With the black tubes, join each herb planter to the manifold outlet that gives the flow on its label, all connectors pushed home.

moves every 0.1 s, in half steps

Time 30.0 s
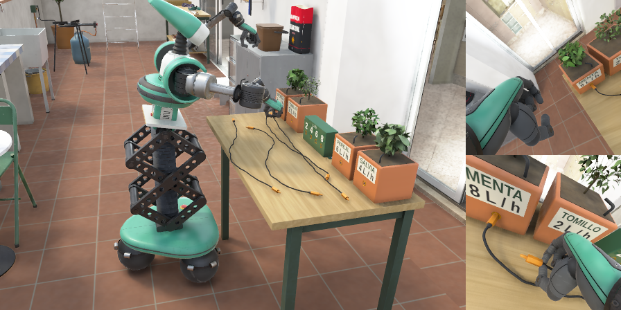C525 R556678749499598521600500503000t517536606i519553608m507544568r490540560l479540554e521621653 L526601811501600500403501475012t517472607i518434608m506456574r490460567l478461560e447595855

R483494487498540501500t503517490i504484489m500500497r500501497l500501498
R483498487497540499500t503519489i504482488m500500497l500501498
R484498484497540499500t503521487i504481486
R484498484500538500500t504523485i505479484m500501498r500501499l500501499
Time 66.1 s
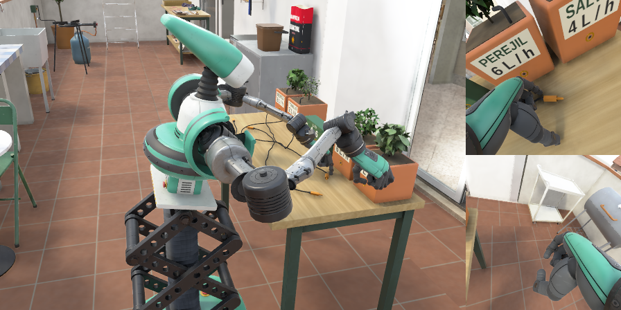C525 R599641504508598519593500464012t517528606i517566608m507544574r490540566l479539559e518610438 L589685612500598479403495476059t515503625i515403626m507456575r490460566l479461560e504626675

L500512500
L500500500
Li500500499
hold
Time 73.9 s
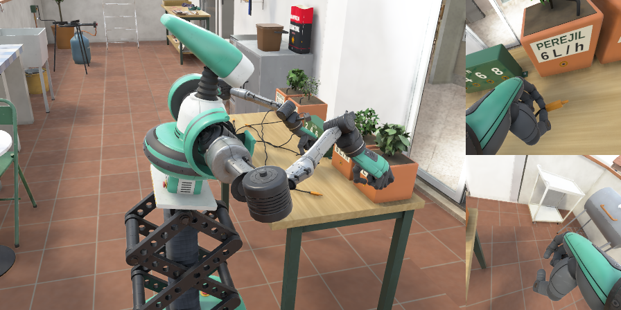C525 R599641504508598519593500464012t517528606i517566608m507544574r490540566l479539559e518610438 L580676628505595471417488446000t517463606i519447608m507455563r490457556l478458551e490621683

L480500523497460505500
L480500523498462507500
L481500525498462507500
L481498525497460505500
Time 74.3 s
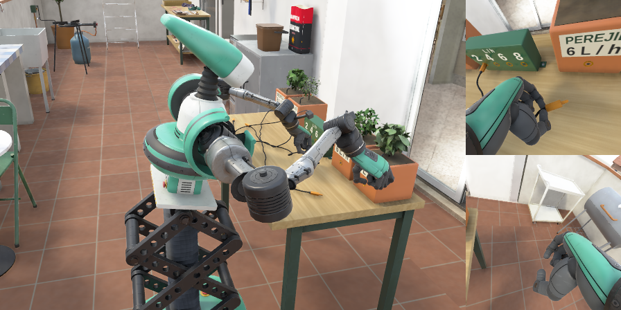C525 R599641504508598519593500464012t517528606i517566608m507544574r490540566l479539559e518610438 L576676633510595471436484425000t517463606i519447608m507455563r490457556l478458551e489621683

L478500524497460505500
L478500524497460505500e500494500
L480500523498462507500e504494499
L480498523498462507500e502496499
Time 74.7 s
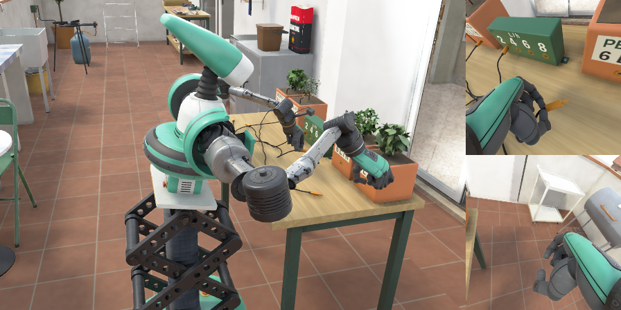C525 R599641504508598519593500464012t517528606i517566608m507544574r490540566l479539559e518609438 L572675638515595472461480410000t517463606i519447608m507455563r490457556l478458551e488620683

L480498523497460505500e502498499
L480498523497460505500
L480500523497460505500
L480500523498462507500
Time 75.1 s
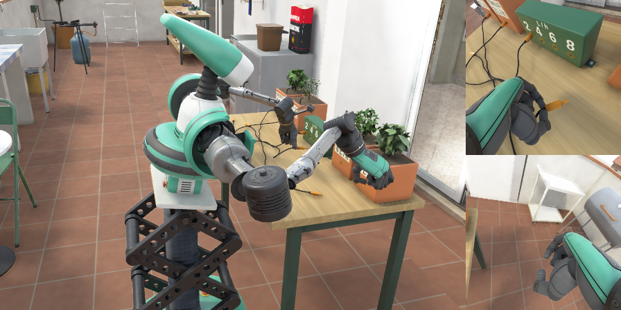C525 R599641504508598519593500464012t517528606i517566608m507544574r490540566l479539559e518609438 L568675643520595475489477403000t517463606i519447608m507455563r490457556l478458551e488620683

L480498523498462507500
L480498523497460505500
L480500523497460505500
L480502523497460505500
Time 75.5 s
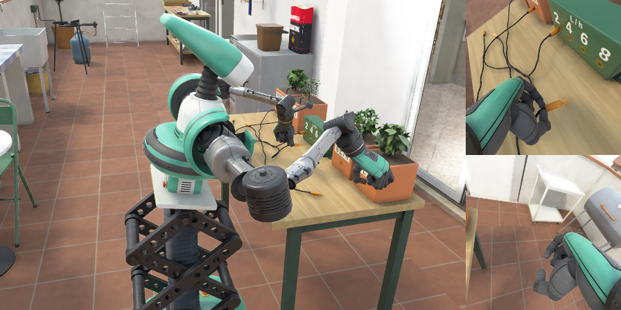C525 R599641504508598519593500464012t517528606i517566608m507544574r490540566l479539559e518609438 L564674648523595479518475405000t517463606i519447608m507455563r490457556l478458551e488620683

L487508523497462505500
L499518523499466504500
L521532520499480504500
L543542515e532508487
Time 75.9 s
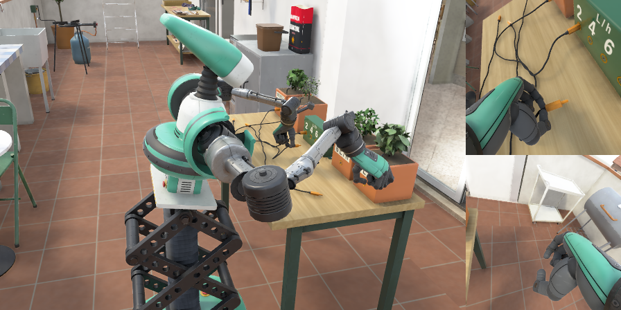C525 R599641504508598519593499464012t517528606i517566608m507544574r490540566l479539559e518609438 L565679653524596482537474411000t517463606i519447608m507455563r490457556l478458551e491622682

L551530513
L544510513t502486492i503513491
L525502506501500497500t502484491i503515490
Lt502488494i503512493
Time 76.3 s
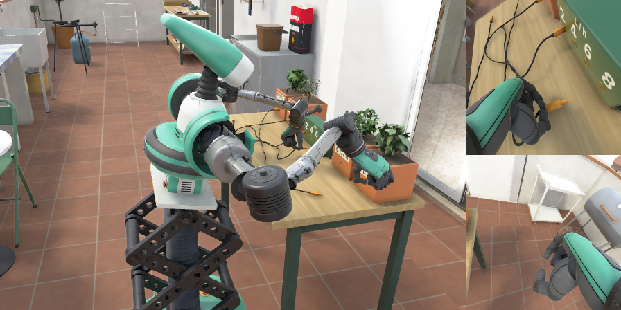C525 R599641504508598519593500464012t517528606i517566608m507544574r490540566l479539559e518609438 L573681655524596483537474411000t517463606i519447608m507455563r490457556l478458551e497623679

Lt502489494i503511493
hold
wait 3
L499502503
hold
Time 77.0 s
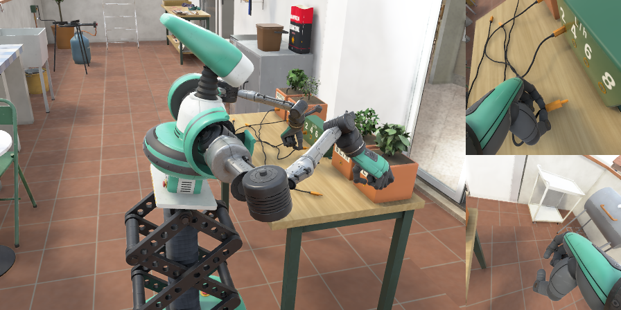C525 R599641504508598519593500464012t517528606i517566608m507544574r490540566l479539559e518609438 L573681655524595483537474411000t517463606i519447608m507455563r490457556l478458551e496623679

hold
hold
L513500502
L527498506501502497500
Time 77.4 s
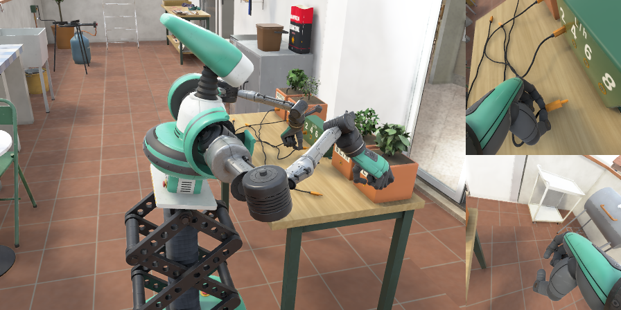C525 R599641504508598519593500464012t517528606i517566608m507544574r490540566l479539559e518609438 L574681655524595483537475411000t517463606i519447608m507455563r490457556l478458551e497623679

L539496508501504496500
L541496510
L537498509
L530500507
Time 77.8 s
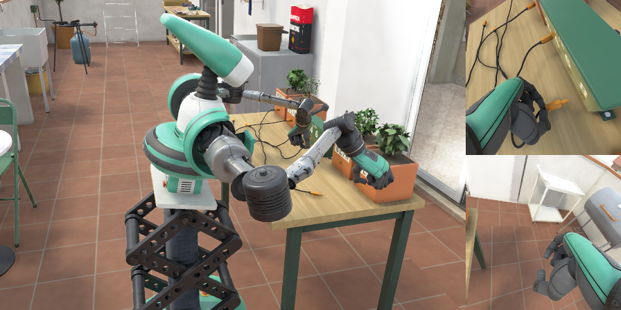C525 R599641504508598519593500464012t517528606i517566608m507544574r490540566l479539559e518609438 L582681657525595483535474410000t517463606i519447608m507455563r490457556l478458551e501623677

L516500505
L505500503
hold
hold
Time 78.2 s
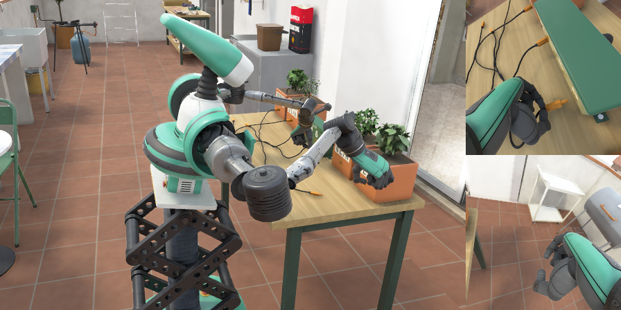C525 R599641504508598519593500464012t517528606i517566608m507544574r490540566l479539559e518609438 L584681658526595483535474410000t517463606i519447608m507455563r490457556l478458551e503624676

L507502502
L516502503
L518502503
L516500503
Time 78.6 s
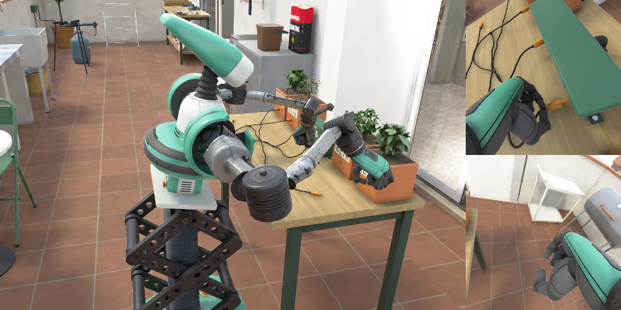C525 R599641504508598519593500464012t517528606i517566608m507544574r490540566l479539559e518609438 L587681658526595483535474410000t517463606i519447608m507455563r490457556l478458551e505624675

L512500504
L509500503
L504502501
hold
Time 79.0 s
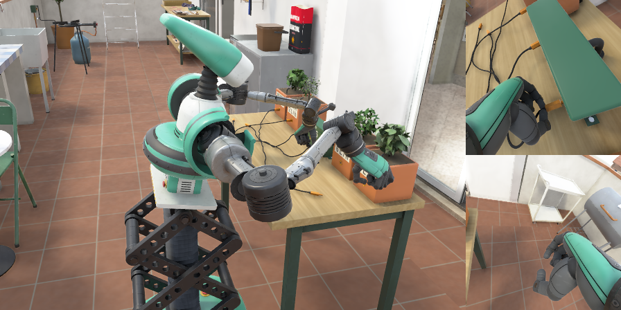C525 R599641504508598519593499464012t517528606i517566608m507544574r490540566l479539559e518609438 L588681659526595483535474410000t517463606i519447608m507455563r490457556l478458551e506624674

Lt502486493i503514491
Lt503484491i504515489
L503502501t503481488i504518486
L504502501t504479486i505520484
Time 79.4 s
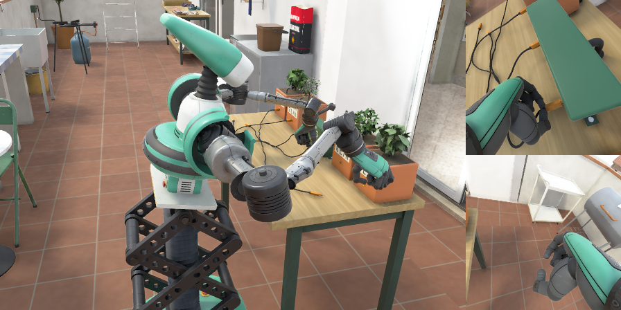C525 R599641504508598519593500464012t517528606i517566608m507544574r490540566l479539559e518609438 L588681659526595483535474410000t517463606i519447608m507455563r490457556l478458551e506624674

L509500501t504477484i505522482e506492498
L511500503
L511500503
L511500503i505522483
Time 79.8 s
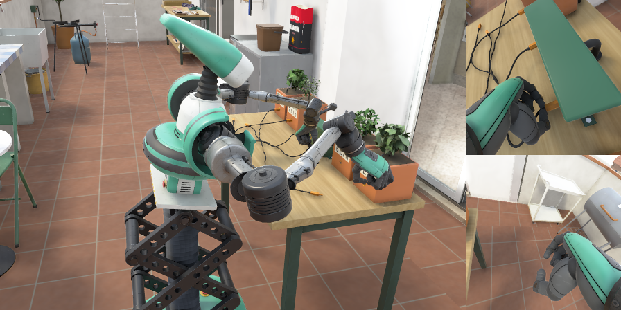C525 R599641504508598519593499464012t517528606i517566608m507544574r490540566l479539559e518609438 L590681659525595483535474410000t516462606i519447608m507455563r490457556l478458551e507623673

L513500502
L513500502
L513500502
hold
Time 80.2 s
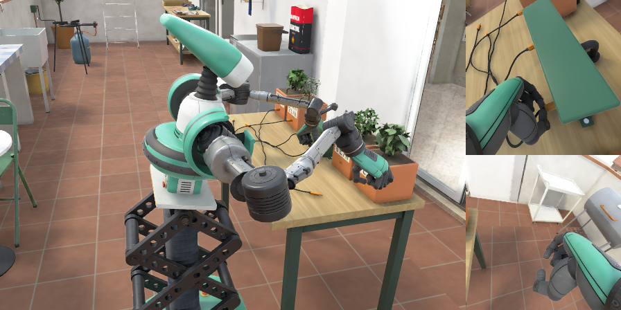C525 R599641504508598519593499464012t517528606i517566608m507544574r490540566l479539559e518609438 L591681659526595483535474410000t516462606i519447608m507455563r490457556l478458551e508623673

L509500501
hold
hold
L513500500
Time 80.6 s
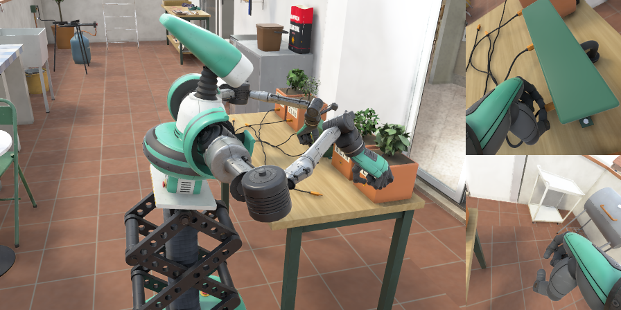C525 R599641504508598519593499464012t517528606i517566608m507544574r490540566l479539559e518609438 L591681660526595483535474410000t516462606i519447608m507455563r490457556l478458551e508623673

L516500499
L515500499501502497500
hold
L508500499
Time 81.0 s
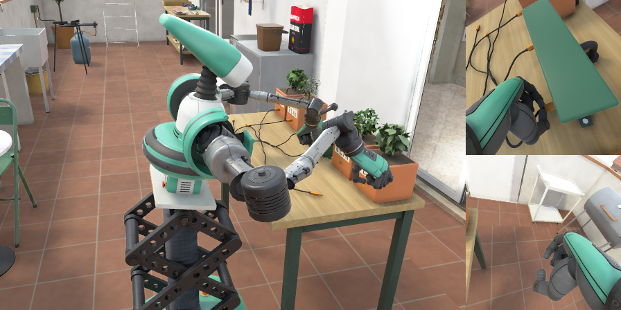C525 R599641504508598519593499464012t517528606i517566608m507544574r490540566l479539559e518609438 L591681660526595483535474410000t516462606i519447608m507455563r490457556l478458551e508623673

L504500499
L499500498
L497500497
L497500497
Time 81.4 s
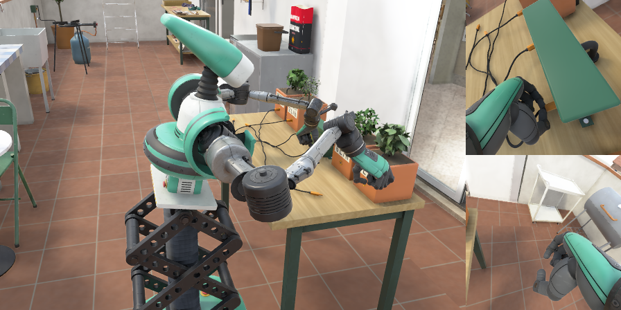C525 R599641504508598519593500464012t517528606i517566608m507544574r490540566l479539559e518609437 L591681659527595483534474410000t516462606i519447608m507455563r490457556l478458551e507623673

hold
hold
R493506511500508500500 Lt504480487i504519485m500500501r500500501l500500501
R489512525500516500500 Lt503491494i502507493m500501505r500500503l500500503
R483518539500526500500 Lt501504500i499492499m500502508r500502507l501502506
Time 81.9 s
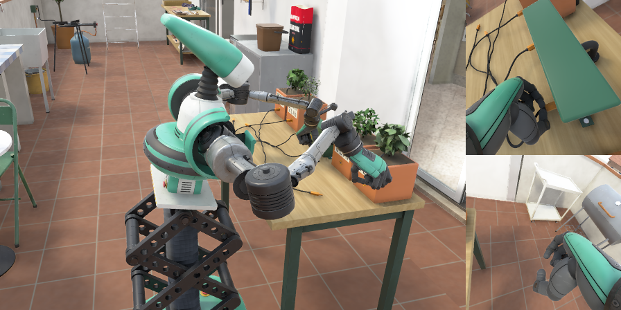C525 R598642506509598519591500459012t517528606i517566608m507544574r490540566l479539559e520607438 L591681659526595483534474410000t517462606i520447608m507456564r490457557l478458552e507623673

R478522549500532500500 L497498497t501510500i498487499m500500506r500503508l501502505
R475524557500538500500 L490480501t500511501i496487500m500500506r500502506
R475526559498540501500 L480462504i498492500m500500505r500501503l500500502
R476526561498540501500e574438570 L458446501t500502501i499498501r500500502l500500502
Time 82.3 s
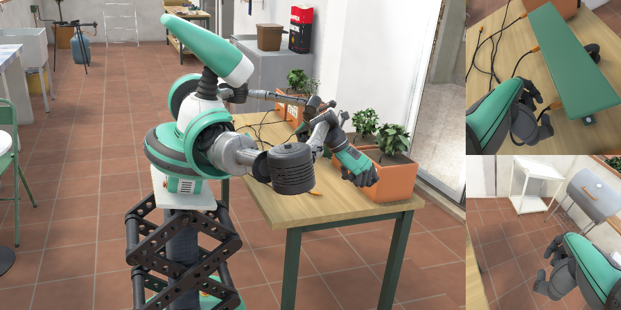C525 R594647518514598516578499437012t517528606i517566608m507544574r490540566l479539559e533597447 L589676659526595483534474410013t518472606i517433607m507457573r490460565l478460557e505622675

R476526561500538500500e571446580 L435440494
R475524559500538500500e566458586 L416440488501504502500i500501500
R473524559500540500500e564470591 L410444483501510502500l500501501
R475526559500540500500e559480594 L429456490504520501500
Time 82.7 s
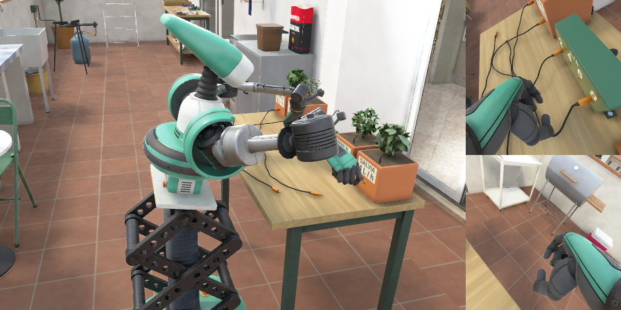C525 R589652530518598511557499418012t517528606i517566608m507544574r490540566l479539559e547587465 L573664657526595483531475408012t518472607i517433608m507457575r490460566l478460559e494618681

R478524560500540500500 L458462499506530500500
R478526560500538500500e543490598 L478470505508538499500
R476528561501538502500e531484601 L489476510508538499500l501500500
R476526561502538499500e524490597 L491476511508538497500
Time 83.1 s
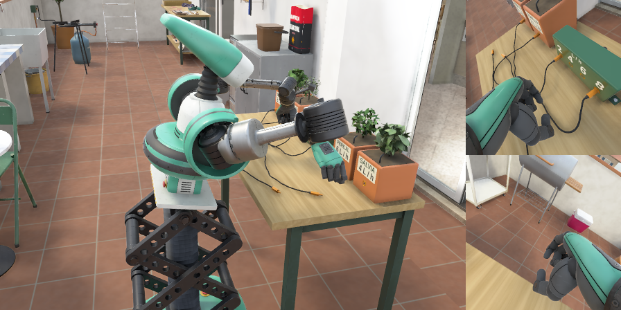C525 R584658543520598506532499405012t517528606i517566608m507544574r490540566l479539559e557585486 L567657658523596483508480402012t518472607i517434608m507457575r490460566l478461559e485615684

R476524561502540499500e517492596 L490474509509538497500
R476524561500540500500e512496593 L490476509509538497500
R478524560500538500500e508504588 L490474509508538497500
R476526561501538502500 L489476510508538497500
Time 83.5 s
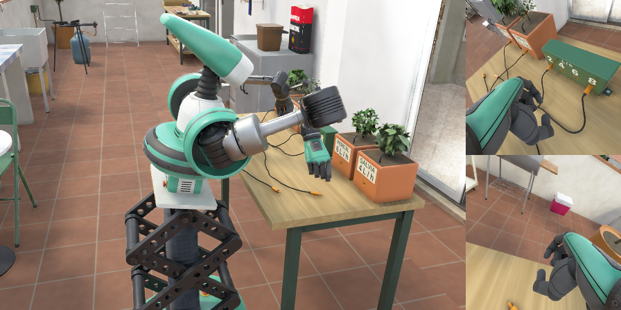C525 R579662556521598500503499400012t517528606i517566608m507544574r490540566l479539559e560584506 L564651660519597483480487403012t518472607i517434608m507457575r490460566l479461559e477613686

R478526560501538502500 L490476509509538497500
R478526560502538499500 L490476509509538497500
R478528560502538499500 L490476509508538497500
R477532558500536500500 L490476509507536496500
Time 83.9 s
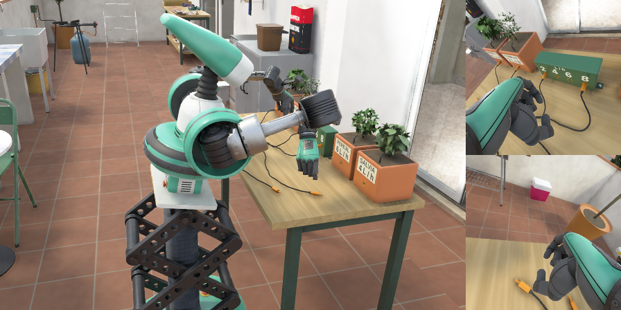C525 R574668569520598495475500403012t517528606i517566608m507544574r490540566l479539559e561591521 L562646662516597485454494411012t518472607i517434608m507457575r490460566l479461559e468612687

R480540553500534500500 L490476509507534496500
R485552539502524499500 L492480509508530497500
R491562524502514499500 L494484506506524498500
R497558509502506499500e503542516 L497490503504514499500
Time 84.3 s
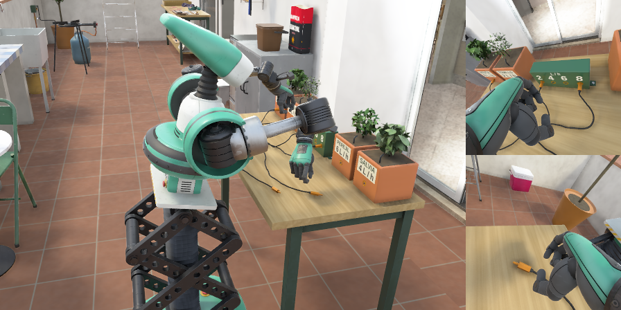C525 R570678577519598491457500410012t517528606i517566608m507544574r490540566l479539559e560600531 L561641664515598487436500423012t518472607i517434608m507457575r490460566l479461559e460611687

R499544503
R499524498
R499508498500500500500
hold
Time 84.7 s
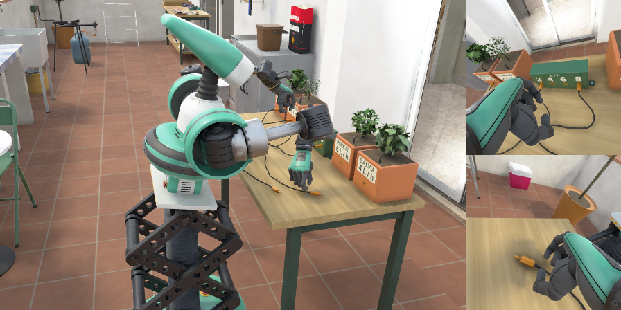C525 R570684577519598491457500410012t517528606i517566608m507544574r490540566l479539559e560604532 L560641665515598487434500425012t518472607i517434608m507457575r490460566l479461559e460611687

hold
R500502500
R504504499500496500500
R508508497500494500500
